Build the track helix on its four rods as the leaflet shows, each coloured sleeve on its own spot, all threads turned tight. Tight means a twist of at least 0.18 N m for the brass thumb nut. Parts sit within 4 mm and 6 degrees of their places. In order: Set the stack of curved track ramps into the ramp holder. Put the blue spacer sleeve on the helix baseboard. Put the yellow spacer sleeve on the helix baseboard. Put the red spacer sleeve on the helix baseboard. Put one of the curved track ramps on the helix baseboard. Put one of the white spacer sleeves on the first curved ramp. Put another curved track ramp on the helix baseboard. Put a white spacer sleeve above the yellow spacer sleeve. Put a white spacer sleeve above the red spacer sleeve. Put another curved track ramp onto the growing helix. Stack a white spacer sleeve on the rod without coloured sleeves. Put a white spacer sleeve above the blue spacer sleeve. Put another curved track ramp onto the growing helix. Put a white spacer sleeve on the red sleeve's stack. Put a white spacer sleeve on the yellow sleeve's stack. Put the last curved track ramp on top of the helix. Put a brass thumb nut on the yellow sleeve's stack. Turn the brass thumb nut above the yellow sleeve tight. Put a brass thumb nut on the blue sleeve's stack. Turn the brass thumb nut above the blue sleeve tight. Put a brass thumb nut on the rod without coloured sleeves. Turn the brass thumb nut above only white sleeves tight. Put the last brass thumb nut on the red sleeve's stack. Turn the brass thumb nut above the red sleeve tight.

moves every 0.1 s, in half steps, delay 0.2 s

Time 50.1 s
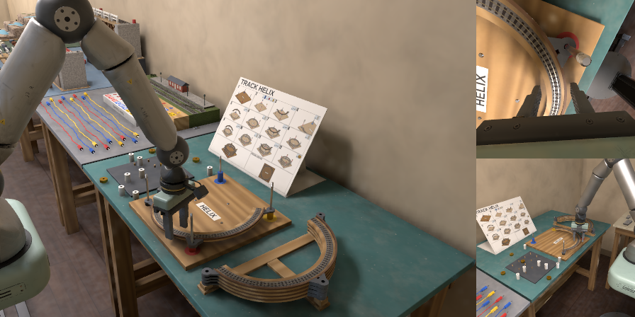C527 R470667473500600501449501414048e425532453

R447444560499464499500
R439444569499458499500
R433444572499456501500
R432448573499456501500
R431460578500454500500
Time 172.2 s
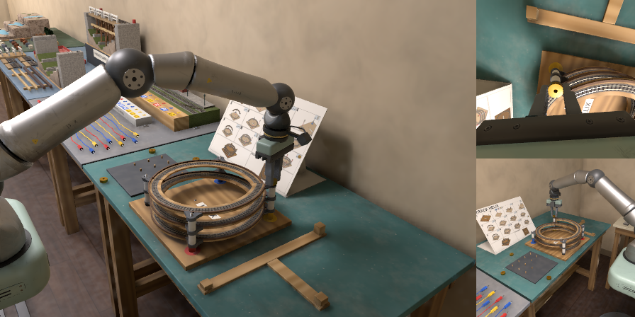C527 R532643497500600500430500428023e451561463

R500502500500608500500
R500502500500610500500
R500502500499610501500
R500502500499606501500e495508514
R500502500500584500500
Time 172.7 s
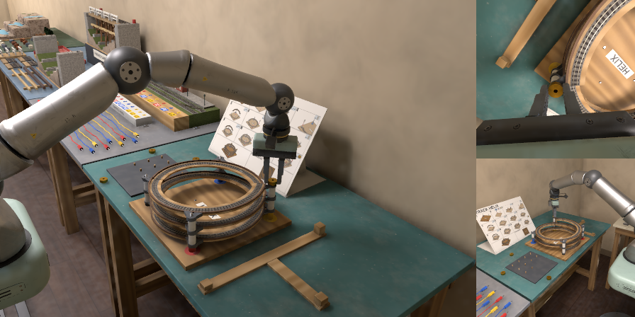C527 R532643497500600500403500524023e449562468

R500502500500556500511
R500502500500530500500
R500500500
hold
R500500500499492499500
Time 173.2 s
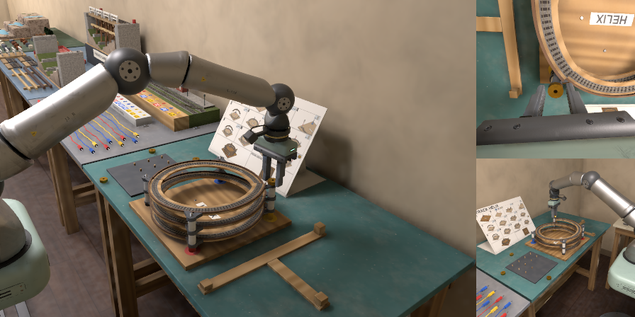C527 R532643497500600500432500573034e448563471

R500500500500452500500
R500500500500412500500
R501500499500396500500
R500500500500390500500
R500498500500390500500
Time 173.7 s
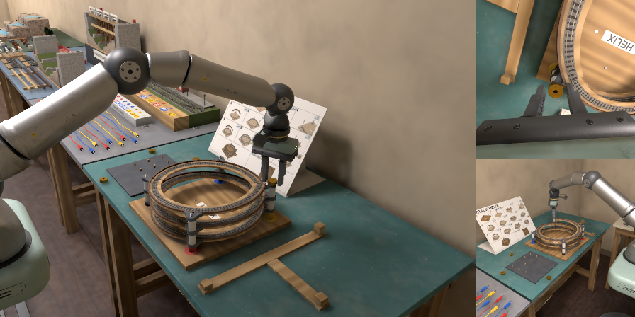C527 R531643497500600500403500526034e449562469

R500498500500392500500
R500500500500392500500
R500500500500390500500
R500500500500390500500
R500500500500392500500
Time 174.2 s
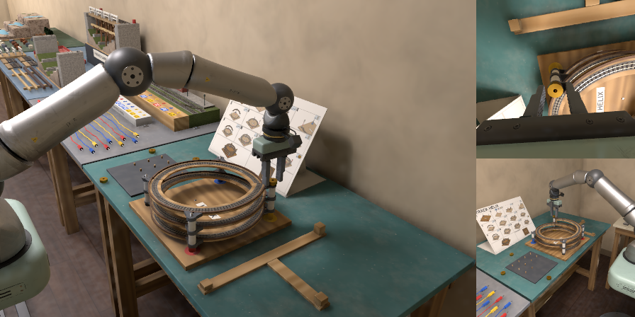C527 R531643497500600500422500437034e450561464

R500500500500392500500
R500500500500392500500
R500502500499392501500e514508475
R500502500499390501500
R501500499500390500500
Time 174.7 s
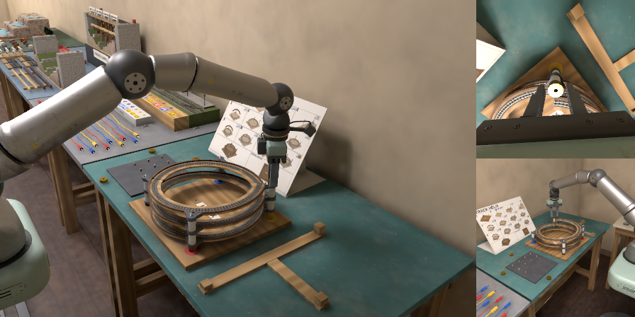C527 R532643497501600500515500401034e452561459

R500498500500390500500
R500500500500392500500
R500502500500392500500
R500500500500390500500
R500500500500390500500
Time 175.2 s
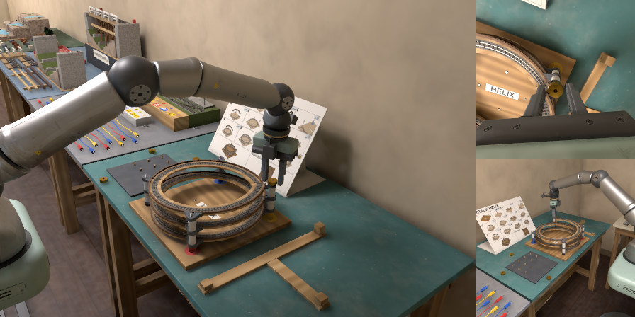C527 R532643497500600500593500463034e455563453

R500500500500392500500
R500500500500392500500
R500500500500392500500
R500500500500392500500
R500500500500390500500
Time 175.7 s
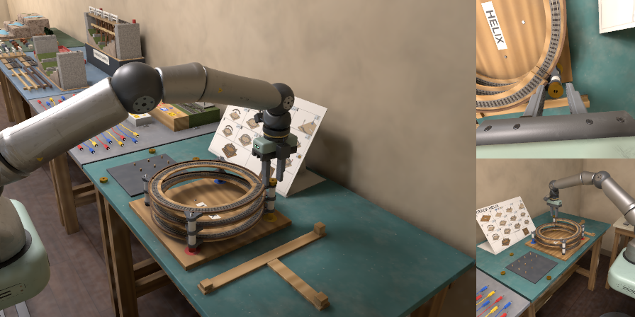C527 R532643497500600500579500562034e458565448

R501500499500396500500e512514481
R500500500500420500500
R500502500500450500500
R499500501500476500500
R500500500500492500500
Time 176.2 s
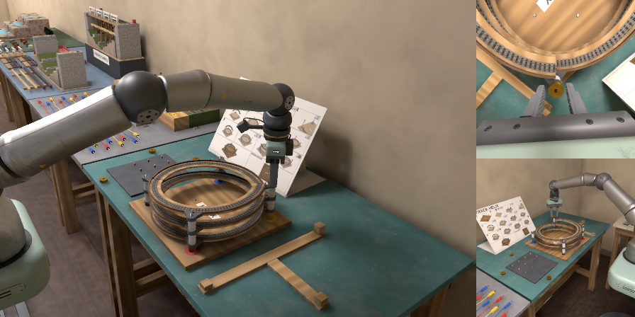C527 R532643497500600500502500600034e460568444

hold
R500500500500500500466
hold
hold
hold
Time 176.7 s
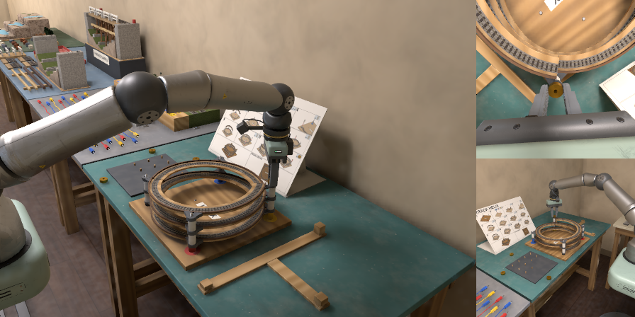C527 R532643497500600500494500600023e460568444

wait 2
R500500500500548500500
R500500500500594500500
R500500500500608500500
R500500500500608500500
R500500500500608500500
R500500500500608500500
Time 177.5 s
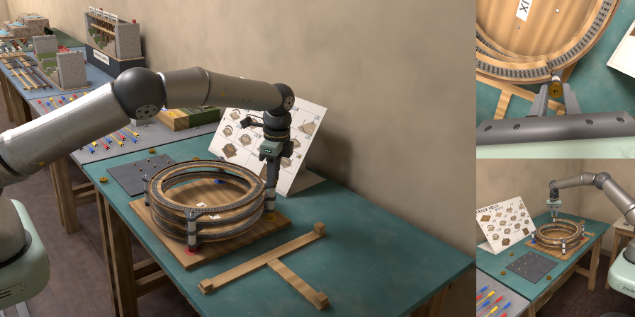C527 R532643497500600500557500582023e459566447

R500500500500608500500
R500500500500610500500e494494513
R500500500500610500500
R500500500499610501500
R500500500499610501500
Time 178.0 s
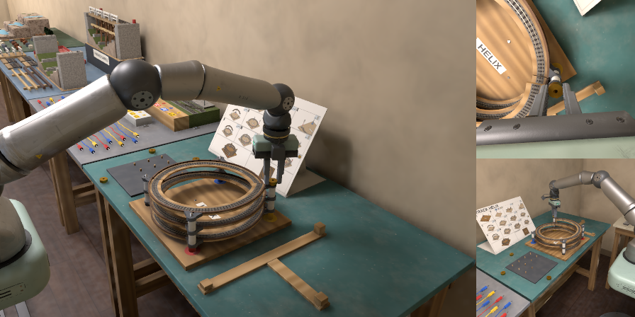C527 R532643497500600501600500503023e457564451

R500500500500608500500
R500500500500608500500
R500500500500610500500
R500500500500610500500
R500500500500608500500
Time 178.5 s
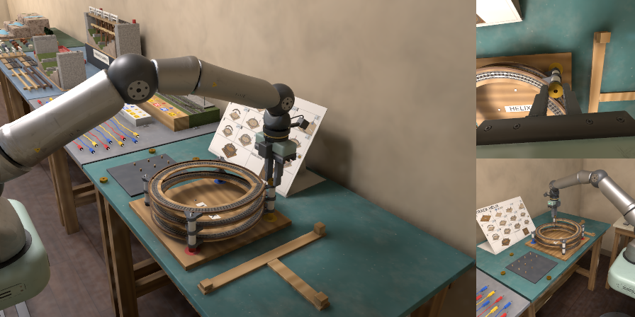C527 R532643497500600501553500415023e454562456

R500500500500608500500
R500500500500608500500
R500500500499610501500e494502516
R500500500499610501500
R500500500500608500500
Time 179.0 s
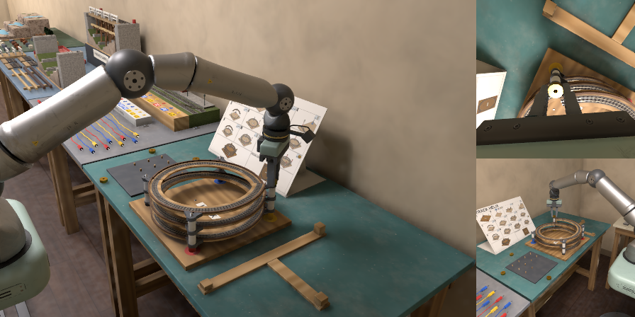C527 R532643497500600500453501412023e451561462

R500500500500608500500
R500500500500610500500
R500500500500610500500
R500500500499608501500
R500500500499604501500
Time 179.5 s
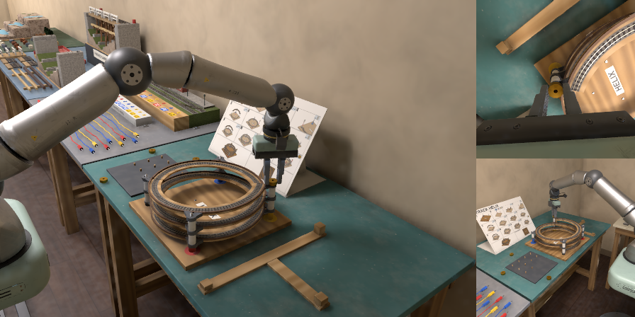C527 R532643497500600500400500507023e449562468

R500500500500580500500
R500500500500552500511
R500500500500526500500
hold
hold
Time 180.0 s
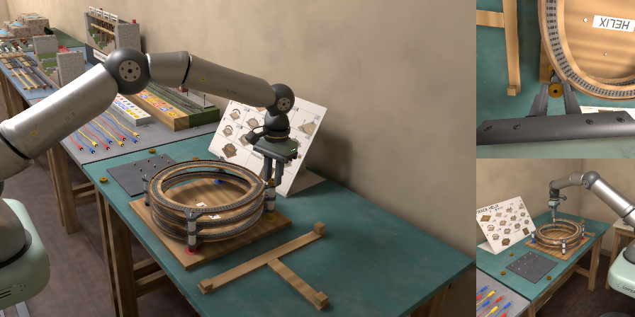C527 R532643497500600500429500570031e448563472

R500500500499492499500
R500500500500454500500
R499500501500412500500
R501500499500394500500
R500500500500390500500
